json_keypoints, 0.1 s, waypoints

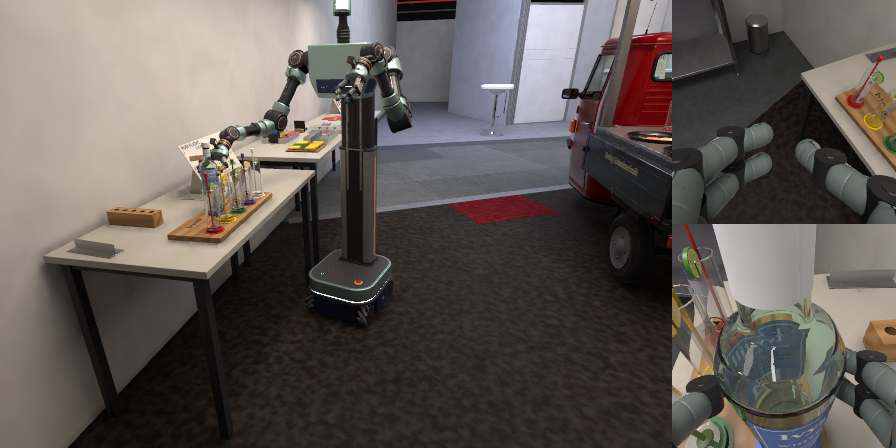R 737 -304 995, 84 19 -52, 22 -98 0, 63, tips 0 -42 146, 12 38 147, -12 39 147. L 584 259 1297, 75 -18 -64, -23 -97 0, 16, tips 0 17 145, 12 -16 147, -12 -16 147. Base. Camera 1959 962 1430, -81 -44 -38, -47 88 -2
{"right": {"points": [636.4, -326.2, 1056.9, 727.6, -263.0, 995.0, 745.9, -344.1, 995.0], "thumb": [0.0, -41.6, 145.5], "index": [11.5, 38.3, 146.8], "middle": [-11.5, 38.9, 146.6]}, "left": {"points": [494.3, 280.0, 1374.0, 579.9, 241.6, 1297.1, 588.1, 276.4, 1297.1], "thumb": [0.0, 16.8, 145.4], "index": [11.5, -16.0, 146.5], "middle": [-11.5, -16.0, 146.6]}, "base": [0.0, 0.0, 0.000]}

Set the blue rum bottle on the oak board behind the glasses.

{"right": {"points": [635.9, -325.9, 1058.0, 727.2, -262.6, 996.2, 745.5, -344.0, 996.3], "thumb": [0.0, -42.4, 145.5], "index": [11.5, 39.3, 146.8], "middle": [-11.5, 39.9, 146.7]}, "left": {"points": [493.7, 279.7, 1374.6, 579.2, 241.9, 1297.4, 587.3, 275.8, 1297.6], "thumb": [0.0, 16.3, 145.4], "index": [11.5, -15.5, 146.5], "middle": [-11.5, -15.3, 146.6]}, "base": [-0.7, -0.1, 0.000]}
